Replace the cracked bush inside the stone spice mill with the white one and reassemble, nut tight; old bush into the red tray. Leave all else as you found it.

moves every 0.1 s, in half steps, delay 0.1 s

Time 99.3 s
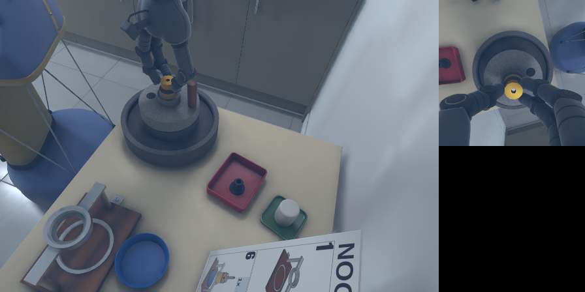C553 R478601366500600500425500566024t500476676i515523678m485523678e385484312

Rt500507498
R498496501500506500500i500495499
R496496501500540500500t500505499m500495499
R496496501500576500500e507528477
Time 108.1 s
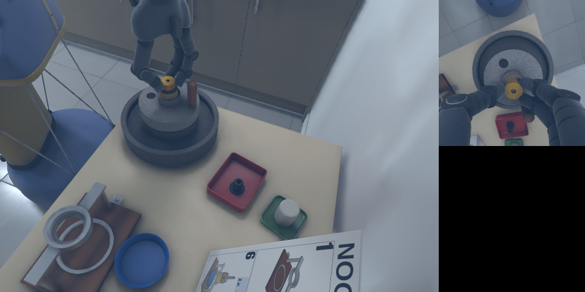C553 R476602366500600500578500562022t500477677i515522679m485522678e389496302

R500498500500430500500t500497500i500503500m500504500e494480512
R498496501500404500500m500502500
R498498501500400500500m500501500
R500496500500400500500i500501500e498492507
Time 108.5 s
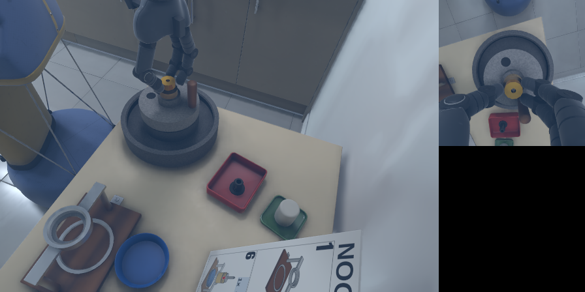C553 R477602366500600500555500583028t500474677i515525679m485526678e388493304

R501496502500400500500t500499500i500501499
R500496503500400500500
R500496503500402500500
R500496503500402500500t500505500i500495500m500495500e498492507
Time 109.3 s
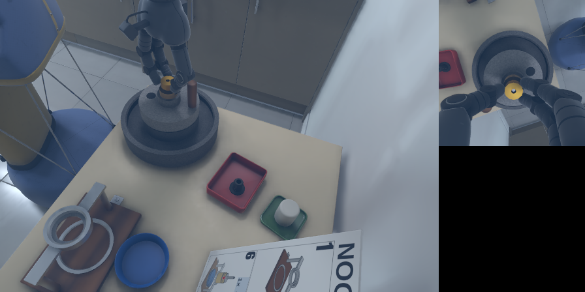C553 R478602366500600500425500567023t500477677i515523678m485523679e387487308

R496498501499592498500t500509497i500494498m500493498
R496496501498600501500t500509497i500493498m500492497e509520486
R497496502498600501500t500509497i500493498m500491497
R497498502500600500500t500509497
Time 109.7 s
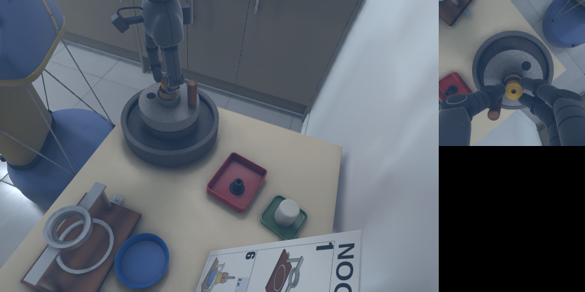C553 R477602366500600500469500595021t500478676i515522678m485522678e388491305

R496496501499600498500
R497496502499600498500e506520485
R497496502500600500500t500507497i500494498m500493498
R497496502500598500500t500503499i500498499m500497499
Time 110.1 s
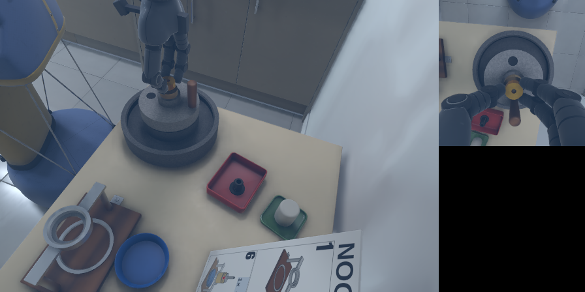C553 R477602366500600500541500591021t500478676i515522678m485522678e389494303

R497496502500596500500t500499500i500501500m500501500
R498496501500542500500t500498500i500502500m500502500e500496503
R500498500500464500500t500497500i500503500m500503500
R500496500500414500500
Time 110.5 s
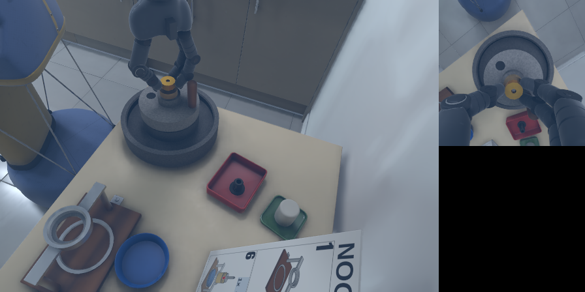C553 R476602366500600500584500554024t500477677i515524678m485524678e389496302

R498498501500400500500
R500496503500400500500t500498500
R500496503500400500500e498492507
R501496502500400500500
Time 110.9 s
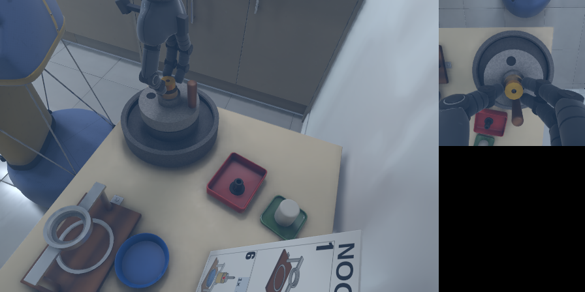C553 R477602366500600500532500595029t500474677i515525678m485526678e388491305

R500498500500402500500
R500498503500402500500t500501500i500499500m500499500
R500496503500400500500t500505500i500495500m500495500
R500496503502400499500e498492507
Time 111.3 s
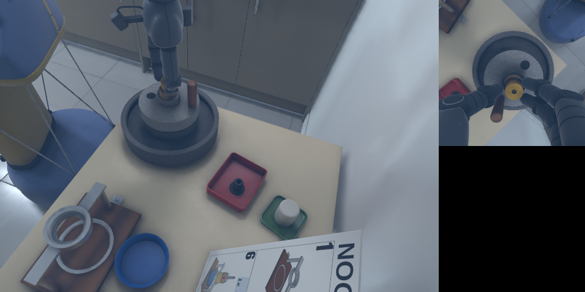C553 R477602366500600500461500592030t500473677i515525678m485526678e387488308

R500496503502438499500t500505500i500495500m500495500e504512489
R498498501500514500500t500501499i500499499m500499499e509526478
R497498500499574498500t500505497i500497498m500496498
R496498501499596498500t500506497i500496498m500495497
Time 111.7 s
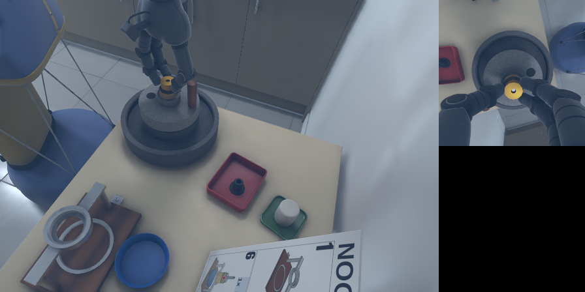C553 R478602366500600500430500572023t500477677i515522678m485523679e387489308

R497496502500600500500t500507498i500495499m500493498e508520484
R497496502498600501500t500507498i500494499m500492498
R497496502498600501500
R497496502499600498500i500494498e506522485
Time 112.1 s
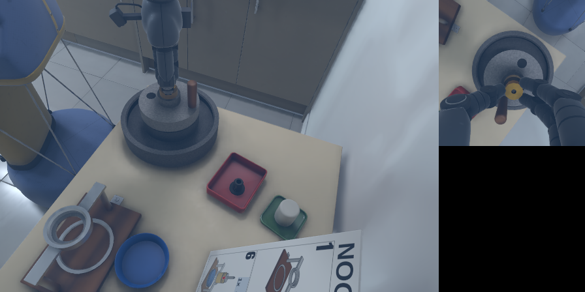C553 R477602366500600500494500600021t500478676i515522678m485523678e388492305

R497496502499600498500
R497498502500600500500t500504499i500497499m500496499
R497498502500600500500t500501500i500499500m500499500
R498496501500582500500t500499500i500501500m500501500
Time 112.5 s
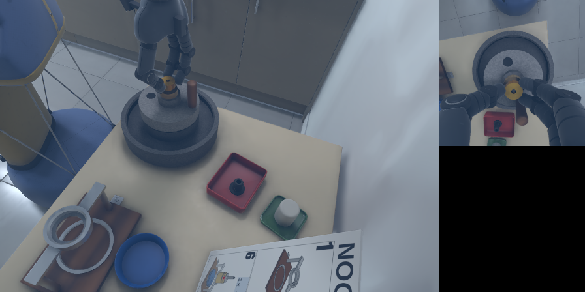C553 R476602366500600500562500578021t500478676i515521678m485522678e389495303

R498498501500512500500t500498500i500503500m500503500e498494504
R500498500500440500500t500498500
R500496500500406500500
R500496500500400500500
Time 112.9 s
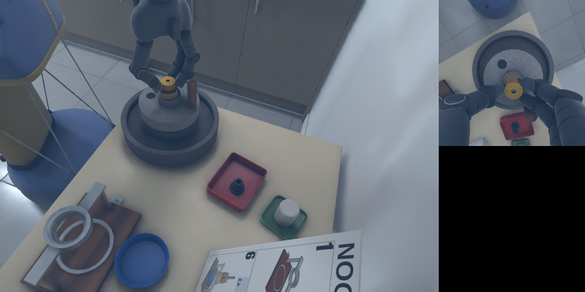C553 R477602366500600500572500569026t500475676i515524678m485525678e388493304

R500496500500400500500e498492507
R500498503500400500500
R500498503500400500500t500499500
R500496503500400500500i500501500
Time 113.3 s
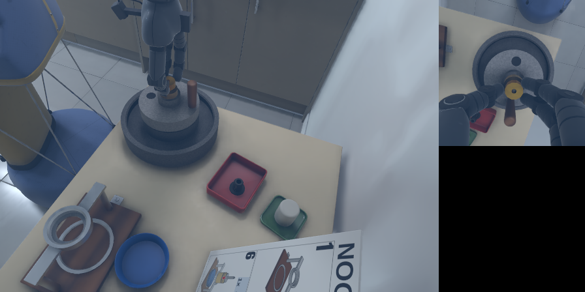C553 R477602366500600500507500600028t500475676i515525678m485526678e388490306

R500496503502402499500t500503500i500497500m500496500
R500496503502408499500t500505500i500496500m500495500e495494504
R498498501500420500500m500495500
R500498503500450500500t500501500i500501500m500499500
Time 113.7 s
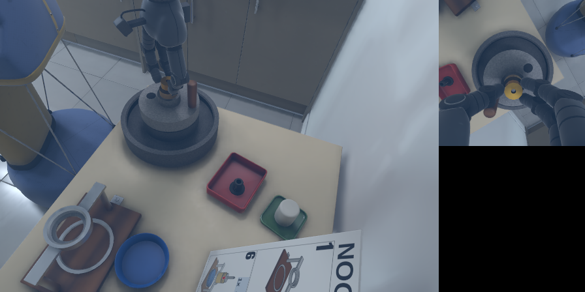C553 R477602366500600500440500580024t500476677i515523678m485523678e386487309

R500496503499480498500t500503498i500498499m500497498
Rt500507497i500495498m500494497
R497498502500500500500t500510496i500493497m500492497
R497498502500504500500t500509497i500493498
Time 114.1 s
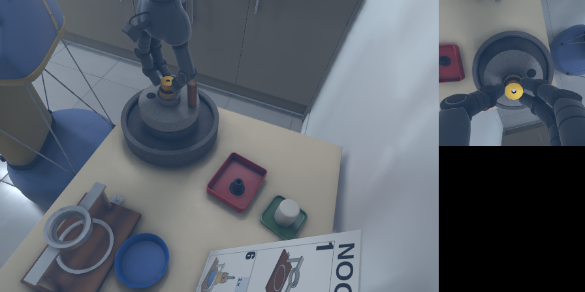C553 R478602366500600500424500565023t500477676i515523678m485523678e386486310

R497496502500536500500
R496496501500574500500t500505499i500497500m500495499e507524480
R496496501500594500500t500506498e513538470
R496496501500598500500t500507498i500496499m500494499
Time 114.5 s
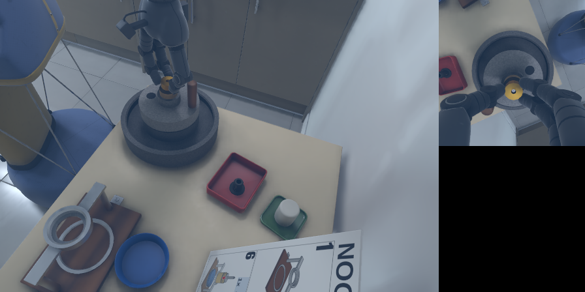C553 R477602366500600500443500582022t500478676i515521677m485522678e387488308

R497498502499598498500t500508497i500495498m500493498
R495496504497600500500t500508497m500492497e509522486
R495496504500600500500
R497498502500600500500m500492498
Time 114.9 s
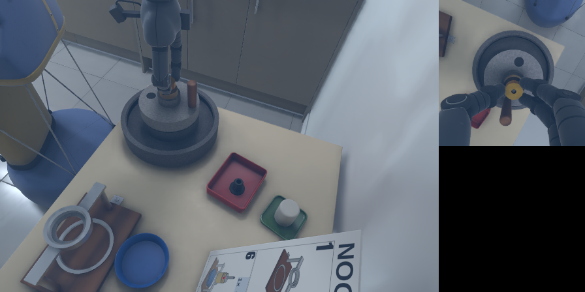C553 R477602366500600500512500599021t500478676i515521677m485523678e388492305

R495496504500598500500t500506498i500496499m500494499
R495496504500598500500t500502500i500498500m500498500
R497498502500584500500t500499500i500501500m500501500
R498498501500518500500t500498500i500502500m500502500e501494504
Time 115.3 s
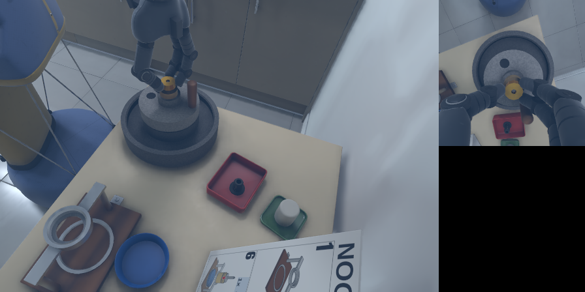C553 R476602366500600500575500566022t500478676i515522678m485523678e389495303

R498498501500444500500t500497500i500502500m500502500
R498496501500408500500i500502500
R500496500500400500500
R500496500500400500500
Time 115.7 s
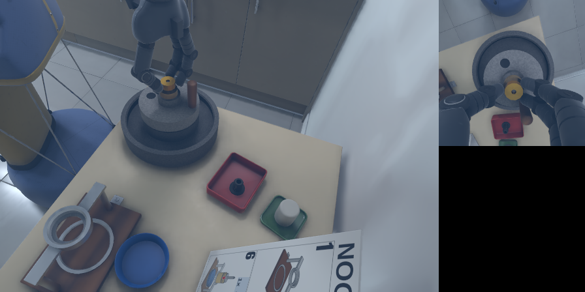C553 R476602366500600500560500580027t500475676i515524678m485525678e388492304

R501498502500400500500e499492506
R501498502500400500500
R501498502500402500500t500499500
R500496503500402500500t500502500i500498500m500497500
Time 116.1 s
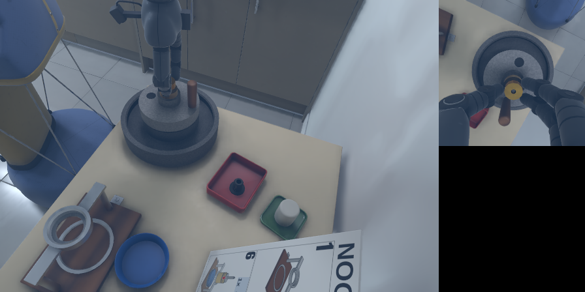C553 R477602366500600500491500600028t500474677i515525678m485525678e387489307

R498494504500408500500t500505500i500496500m500494500
R498496504502418499500e498496504
R500498503502446499500t500499500i500496500m500500499
R498498501500478500500t500504499i500499500m500497499
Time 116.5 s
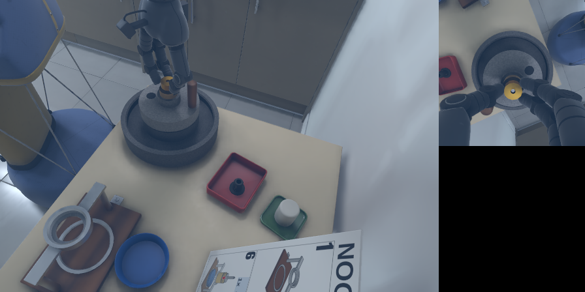C553 R477602366500600500431500572024t500476677i515522678m485522679e386486310

Rt500507497i500497499m500494498
Rt500511496i500495498m500491497
R497498502499502498500t500511496i500494498m500491497
R497496502499532498500t500513495i500493497m500489496
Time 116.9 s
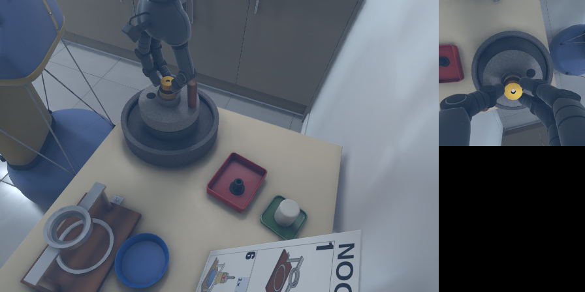C553 R477602366500600500424500565022t500477676i515521678m485522678e386485310

R497496502500570500500t500513495i500492497e505522484
R497496502500592500500t500515494i500492497m500488496e513538470
R497496502500598500500t500517493i500490496m500486495
R497496502499600498500t500519492i500488496m500484495
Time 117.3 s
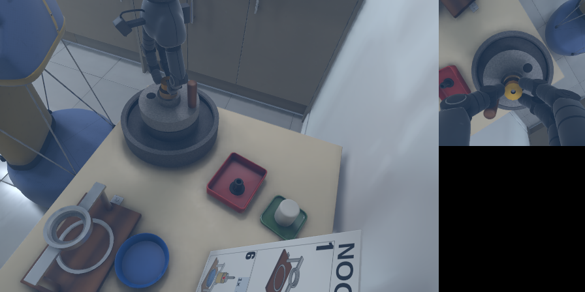C553 R477602366500600500457500590021t500477676i515520677m485521678e387489307

R497496502499600498500t500520492m500483494
R498496504500598500500e509522486
R498496504500600500500m500484494
R498494504500600500500t500516494i500490497m500487496
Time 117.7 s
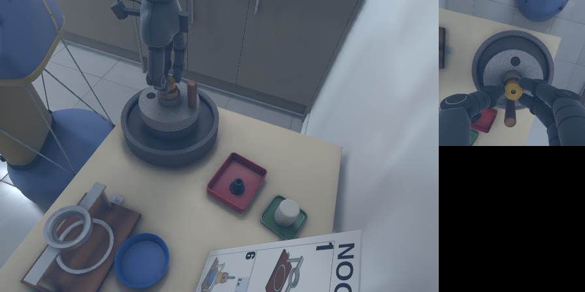C553 R477602366500600500528500596020t500478676i515520677m485521678e388493304

R498494504500598500500t500506498i500496499m500495499e509518488
R498496504498588501500t500499500i500501500m500501500
R500496503500524500500t500498500i500502500m500502500e499492506
R500496500500450500500t500498500i500503500m500503500
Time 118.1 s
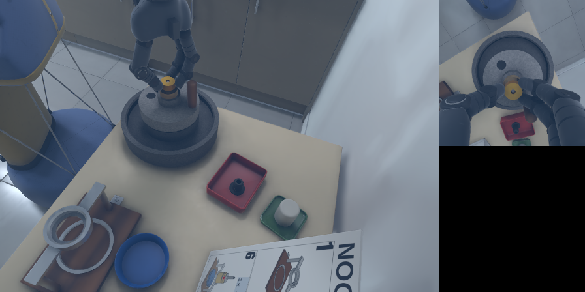C553 R477602367500600500583500556022t500477676i515520677m485522678e390495303

R500496500500410500500
R500498500500402500500
R500496500500400500500
R500496500500400500500e495494504
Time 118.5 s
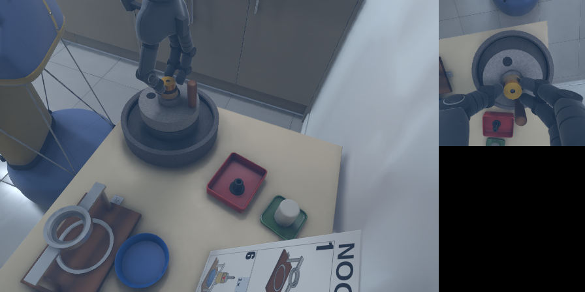C553 R477602366500600500546500589027t500474676i515523677m485525678e388491306

R498496501500402500500
R500498503500400500500
R500496503500400500500t500502501i500499501m500497500
R500496503500402500500t500504501i500496501m500494500
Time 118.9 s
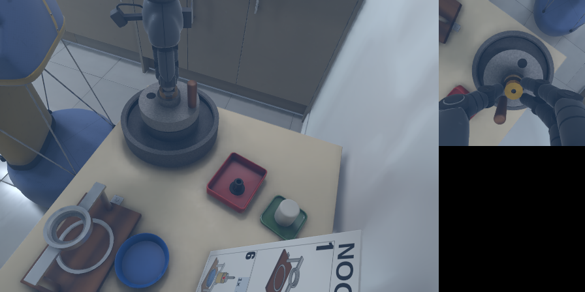C553 R477602366500600500474500597027t500474676i515524677m485525678e387488308

R500496503502402499500t500505500
R500498503502450499500t500505498i500497499m500497499e503514488
R497498500500528500500t500511495i500492497m500492497e511530474
R496498498500582500500t500514494i500491496m500491496
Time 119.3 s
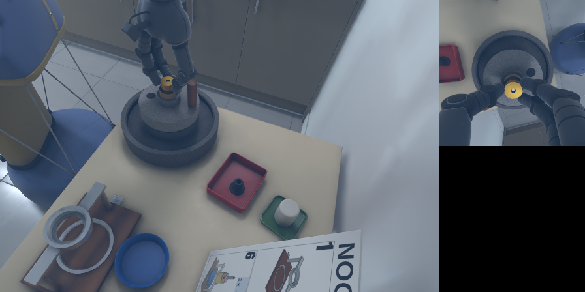C553 R478602367500600500425500566023t500476677i515522679m485522679e386486310

R496496501499598498500t500510496i500493497m500493497
R494496502497602500500t500511496i500491497m500490497
R494496502498600501500t500515494i500488496m500488496e509522486
R497496502500600500500t500518493i500487495m500486495
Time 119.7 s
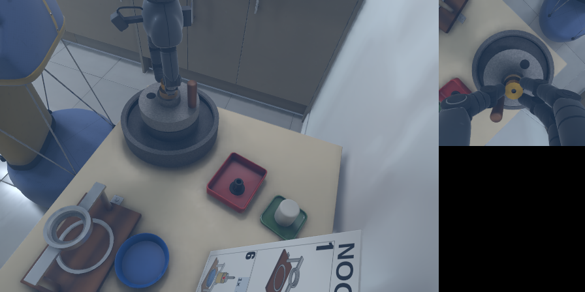C553 R477602366500600500480500598021t500478676i515522678m485521678e387490306

R497496502500600500500
R495494504500600500500i500486495m500486495
R495494504500600500500t500509497i500493498m500493498
R495496504498600501500t500499500i500500501m500499500e508520487
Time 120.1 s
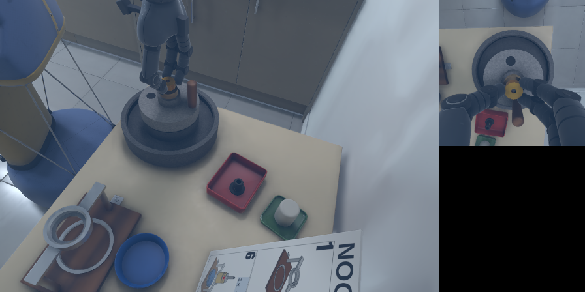C553 R477602366500600500550500587020t500478676i515521678m485521678e388493304

R498496504498570501500t500498500i500502500m500501500e506504498
R500496503500496500500t500497500i500503500m500502500
R500496500500438500500t500498500i500503500m500502500
R497498500500434500500i500502500m500502500
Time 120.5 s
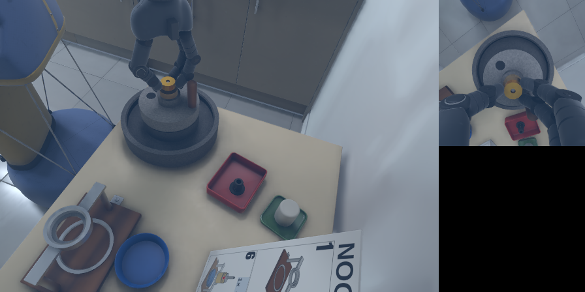C553 R477602367500600500580500560025t500475677i515523678m485523678e389494304

R498496501500454500500
R498496501500464500500
R498496501500468500500
R498498501499468498500t500499500m500501500
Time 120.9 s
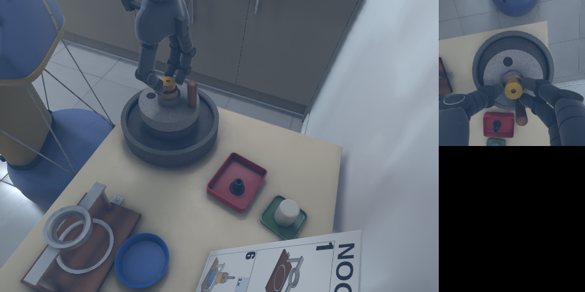C553 R477602366499600500551500586028t500474677i515525678m485524678e388492305

R498498501499468498500i500501500
R500496503500462500500t500499500
R500496503500438500500t500499500m500501500
R501498502500414500500
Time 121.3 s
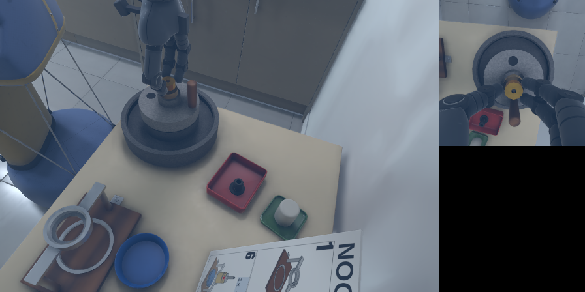C553 R477602366500600500528500596029t500474677i515526678m485525678e388490306

R500498503500404500500
R500496503502402499500
R500496503502400499500t500505500i500495500m500495500e495492506
R500496503500400500500
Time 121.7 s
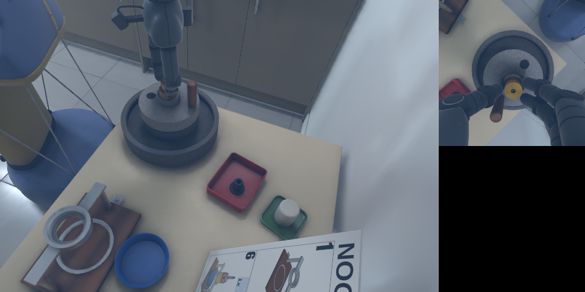C553 R477602366500600500463500593030t500473677i515526678m485526678e386487309

R500498503500430500500t500505500i500495500m500495500e506504498
R498496501500506500500t500502499i500498499m500498499e510524480
R497498500500570500500t500509496i500493497m500494497e509530476
R496498501500596500500t500514494i500489496m500490496
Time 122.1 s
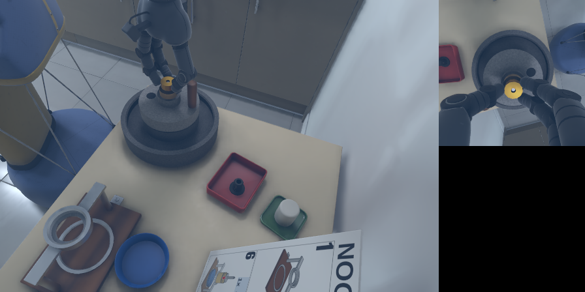C553 R478602367500600500425500566023t500476677i515523679m485522678e387487309

R497496502499600498500t500516494i500488496m500486495
R497494502497602500500t500518493i500487495m500483494
R497496502498602501500e509520486
R500498503500466500500
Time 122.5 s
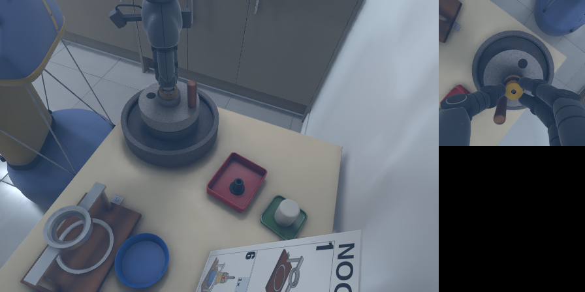C553 R477602366500600500492500600020t500479676i515520677m485522678e387490306

Ri500488496
hold
hold
hold
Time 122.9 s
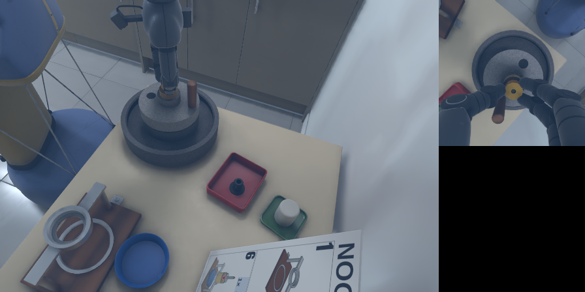C553 R477602366500600500477500597020t500479676i515521677m485520677e387490307

R497504502t500522491i500483494m500483494
R497510502500502500500t500526488i500479492m500480492
R497510502500516500500t500527487m500479492
R496510501500530500500
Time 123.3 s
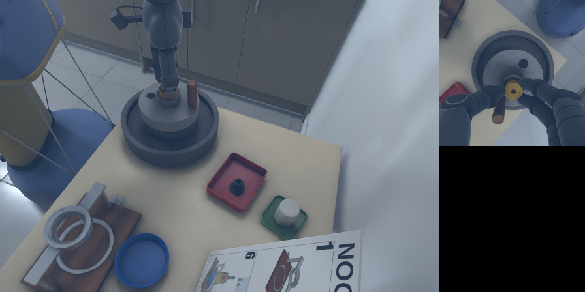C553 R477603366500600500478500598019t500479676i515521677m485520677e388490307

R496510501500538500500
R496510501500540500500
R496508501500542500500
R497508502498540501500
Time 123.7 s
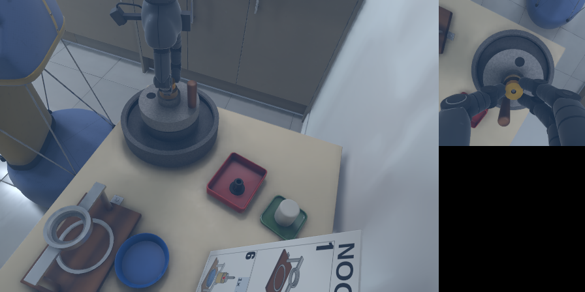C553 R477603366501600500502500600019t500479675i515520677m485521677e387491305

R497508502498526501500
R497508502
hold
hold
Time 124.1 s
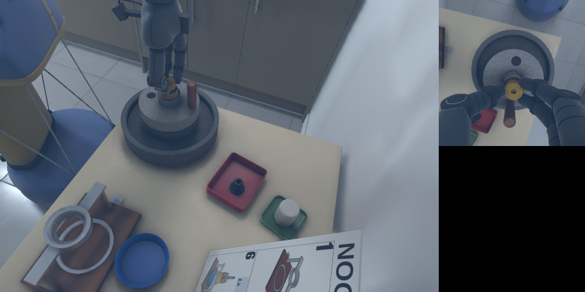C553 R477603366500600500519500598019t500479675i515520677m485521677e388492305

R497512502
R497514502500506500500
R497514502500520500500
R496514501498534501500
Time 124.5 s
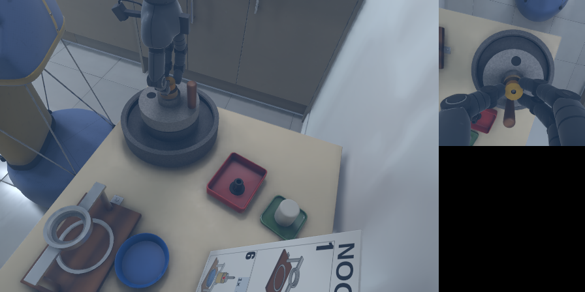C553 R477603366501600500520500598019t500479675i515520676m485520677e388492305

R496514501498542501500
R497514502498542501500
R497514502500528500500
hold
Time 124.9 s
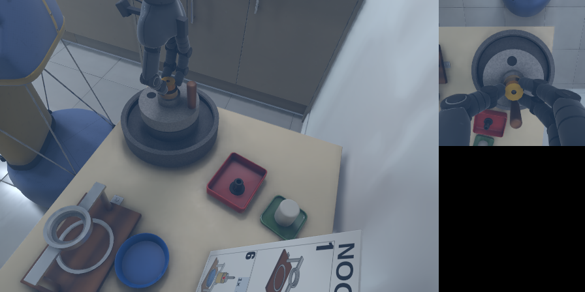C553 R477603366500600500543500590018t500479675i515520676m485521677e388492305

R498512501
R498512501498504501500
Rt500521491i500485495m500484494
R498508501498500501500t500507498i500495499m500494499
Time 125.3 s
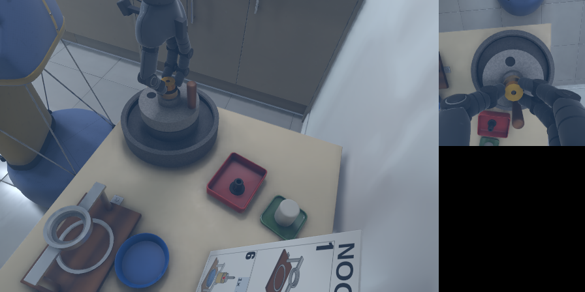C553 R477603366501600500547500588018t500479675i515519676m485521677e388493304

R498506501500496500500t500499500i500501500m500501500e504512492
R498504501t500498500i500502500m500502500e504512492
Rt500498500i500503500m500503500
Rt500497500i500504500m500504500
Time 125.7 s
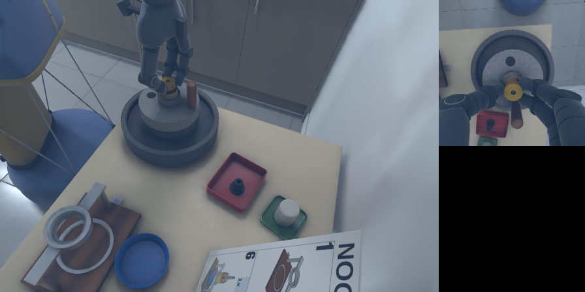C553 R477603366501600500545499589023t500476676i515521676m485522677e388494304

R497496502t500492500i500508501m500508500
Rt500493501i500511502
R497492502m500505501
R497482502i500503501
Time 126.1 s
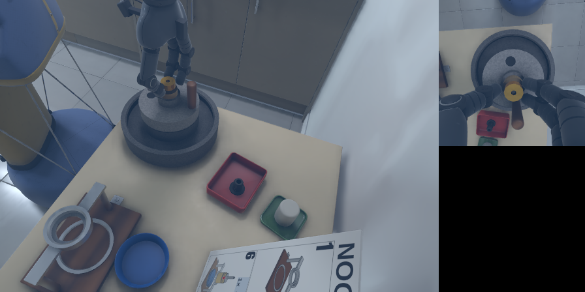C553 R477604366500600500545500589036t500470676i515528677m485529677e388493304

R498466501
R498446501
R498430501
R498424504
